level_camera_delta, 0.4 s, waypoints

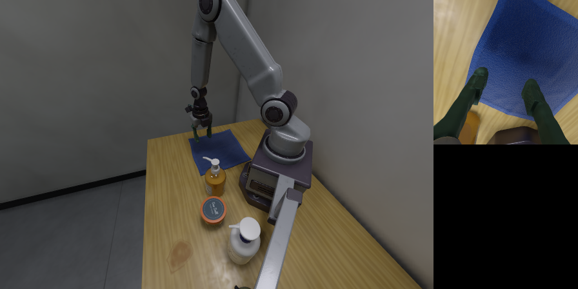R -65 442 522, 1 100 0, 85 -1 53, 48. Camera 1301, 0 69 73, 100 0 0

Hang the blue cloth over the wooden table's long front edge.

R479561485500523500500
